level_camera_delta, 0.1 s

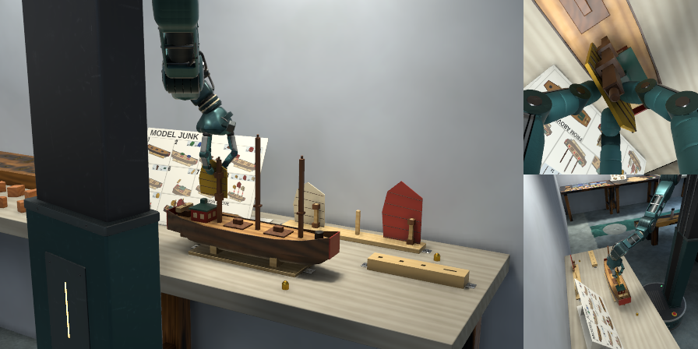R -123 410 1752, -3 100 -7, -100 -3 1, 18, tips 0 -18 153, 15 8 152, -15 9 152. Base. Camera 1377, 0 24 97, 100 0 0

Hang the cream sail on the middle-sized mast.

R500500500500500500501t500500500i501501501m499501500 B500500500
